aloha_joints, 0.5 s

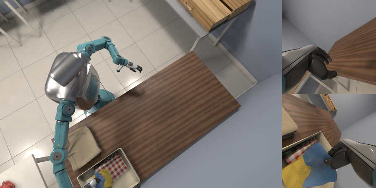R joints 46 86 -48 32 141 -85 -114, 340 -709 188, 23 -7 -97, 64 76 10, 0, tips 17 42 122, 19 58 125, 5 55 124. L joints 22 51 -28 137 8 -72 53, 488 243 189, 42 0 -91, -91 2 -42, 37, tips 15 -21 125, 21 -72 125, 4 -73 125. Torso joints 306. Base. Camera 616 -360 1487, -5 29 -96, 99 17 0
[0.381, 0.886, -0.486, 2.389, 0.135, -1.256, 0.921, 0.38, 0.015, -0.021, 0.125, 0.021, -0.072, 0.125, 0.004, -0.073, 0.125, 0.795, 1.504, -0.837, 0.566, 2.460, -1.479, -1.991, 0.00, 0.017, 0.042, 0.122, 0.019, 0.058, 0.125, 0.005, 0.055, 0.124, 0.306, 0.000, 0.000, 0.000]

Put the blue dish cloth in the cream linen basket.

[0.382, 0.886, -0.486, 2.388, 0.135, -1.256, 0.921, 0.38, 0.015, -0.020, 0.124, 0.021, -0.073, 0.126, 0.004, -0.072, 0.126, 0.815, 1.463, -0.842, 0.704, 2.310, -1.401, -1.982, 0.00, 0.018, 0.059, 0.115, 0.020, 0.041, 0.118, 0.005, 0.049, 0.121, 0.306, 0.000, 0.000, 0.000]
